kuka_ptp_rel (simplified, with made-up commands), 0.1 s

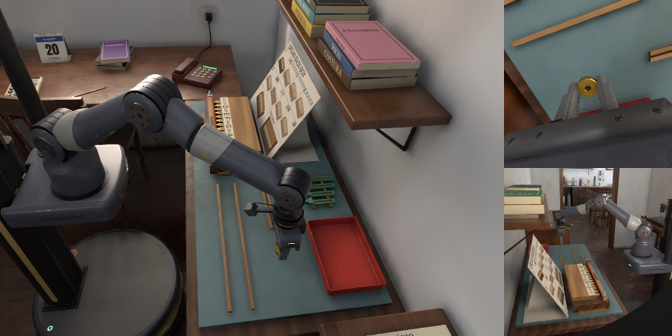R joints 29 65 41 0 74 -29, 613 -308 89, 0 0 -100, 0 100 0, 29. Torso joints 475. Base. Camera 444 -788 830, 12 72 -68, 99 -13 4

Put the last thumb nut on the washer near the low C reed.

PTP_REL {A1 -1.22, A2 -2.66, A3 3.12, A4 -0.01, A5 -0.53, A6 0.25}
GRIP(0.3)
